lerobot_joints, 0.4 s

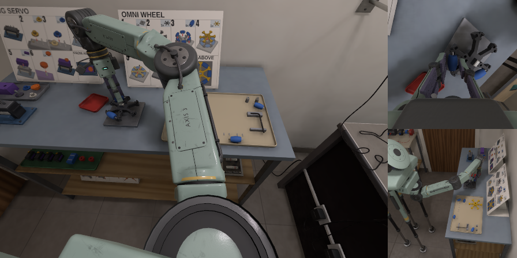R joints -15 105 -96 57 -68 104 -59, 659 416 58, -17 -15 -97, -72 -65 23, 28. Torso joints 606. Base. Camera 230 16 489, 60 13 -79, 21 -98 0
{"j1.pos": -14.9, "j2.pos": 104.5, "j3.pos": -96.3, "j4.pos": 57.2, "j5.pos": -68.0, "j6.pos": 104.1, "j7.pos": -59.4, "grip.pos": 23, "t1.pos": 606.1, "forward.pos": 0.0, "left.pos": 0.0, "turn_left.pos": 0.0}

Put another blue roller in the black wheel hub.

{"j1.pos": -14.3, "j2.pos": 105.5, "j3.pos": -95.7, "j4.pos": 57.8, "j5.pos": -67.4, "j6.pos": 104.7, "j7.pos": -58.4, "grip.pos": 24, "t1.pos": 606.0, "forward.pos": 0.0, "left.pos": 0.0, "turn_left.pos": 0.0}
